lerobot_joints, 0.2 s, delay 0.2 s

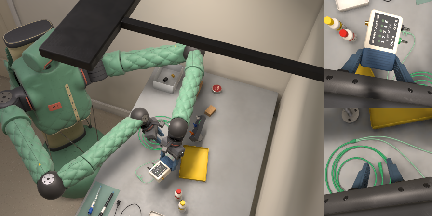R joints 94 3 -89 109 -111 73 58, 585 343 60, 32 40 -86, 78 -62 0, 40. L joints 116 59 -107 109 110 -69 147, 756 267 138, 16 -34 -93, -98 -18 -11, 69. Torso joints 449. Camera 1411 -225 1630, -50 34 -79, 55 83 1
{"right_j1.pos": 94.3, "right_j2.pos": 3.0, "right_j3.pos": -88.5, "right_j4.pos": 108.8, "right_j5.pos": -111.5, "right_j6.pos": 73.0, "right_j7.pos": 58.1, "right_grip.pos": 36, "left_j1.pos": 115.7, "left_j2.pos": 58.6, "left_j3.pos": -107.0, "left_j4.pos": 109.4, "left_j5.pos": 109.7, "left_j6.pos": -69.1, "left_j7.pos": 146.8, "left_grip.pos": 63, "t1.pos": 449.3}

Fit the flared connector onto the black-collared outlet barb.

{"right_j1.pos": 92.1, "right_j2.pos": 2.6, "right_j3.pos": -90.5, "right_j4.pos": 108.0, "right_j5.pos": -114.2, "right_j6.pos": 71.3, "right_j7.pos": 57.8, "right_grip.pos": 13, "left_j1.pos": 115.7, "left_j2.pos": 58.7, "left_j3.pos": -106.9, "left_j4.pos": 109.4, "left_j5.pos": 109.7, "left_j6.pos": -69.0, "left_j7.pos": 146.8, "left_grip.pos": 53, "t1.pos": 449.4}
